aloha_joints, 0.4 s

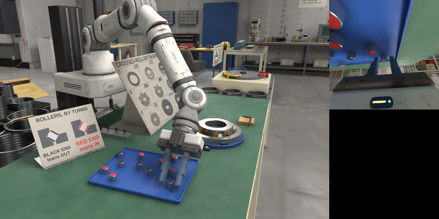R joints 19 70 69 -71 40 -63, 713 -376 25, 13 -70 -71, 98 18 0, 32. Torso joints 603. Base. Camera 1012 -834 389, -54 78 -31, 83 56 -1
[0.340, 1.220, 1.196, -1.245, 0.704, -1.095, 0.29, 0.603, 0.000, 0.000, 0.000]

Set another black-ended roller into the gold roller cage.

[0.339, 1.218, 1.199, -1.251, 0.705, -1.088, 0.12, 0.603, 0.000, 0.000, 0.000]
